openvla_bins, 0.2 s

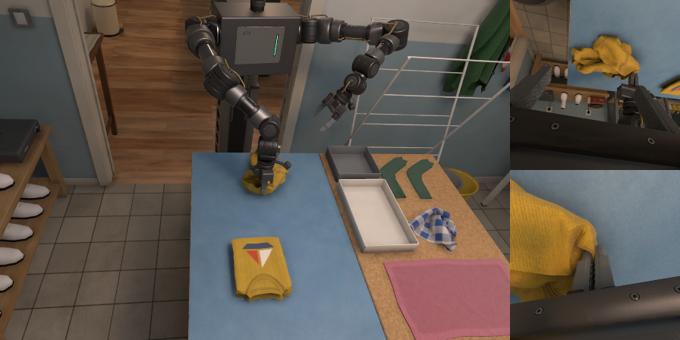R 33 80 1437, -7 81 58, 13 59 -80, 3. L 268 -205 1493, -64 66 40, 16 62 -77, 110. Base. Camera 1889, 11 -72 -68

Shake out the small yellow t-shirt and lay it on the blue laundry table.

128 128 128 128 128 128 48 128 128 128 128 128 128 255 128 128 128
